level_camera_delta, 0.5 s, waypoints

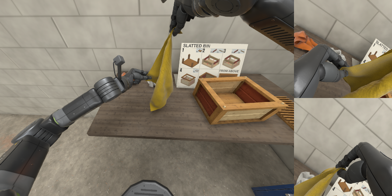R 95 72 411, -7 81 58, -9 -59 81, 0, tips 13 36 125, 24 46 124, 8 49 126, -10 43 56, -22 42 51. L 6 269 423, 89 33 32, 34 -1 -94, 0, tips 13 -40 125, 23 -52 126, 6 -52 126, -10 -43 56, -22 -42 51. Base. Head 3 35. Camera 468, -1 70 71, 100 1 0

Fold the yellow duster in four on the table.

R517516497496497499500t504523491i496491497m496489494r499500501l501500500 L465482502514510536500t504476491i497512495m500510495r500500500l501500500 B500500500 E501500
